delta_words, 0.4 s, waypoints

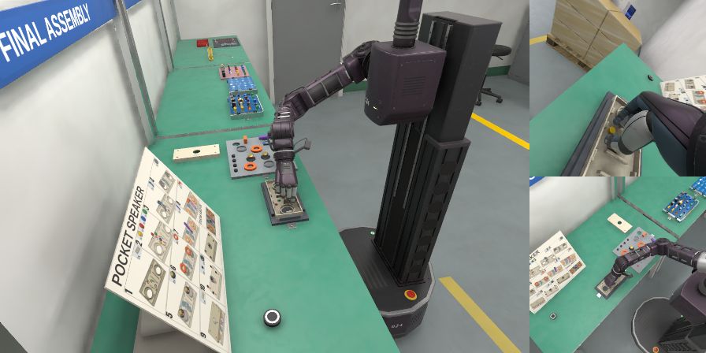R 50 606 774, 0 100 1, 7 1 -100, 11, tips 13 23 104, 13 56 106, 5 37 61, -8 34 54, -18 33 48. Base. Camera 624, -3 56 83, 100 5 0

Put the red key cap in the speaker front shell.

R up 19 away 4 tipnear 1 close 1t500500501i500499500m500500501r500499501l500500501 B500500500
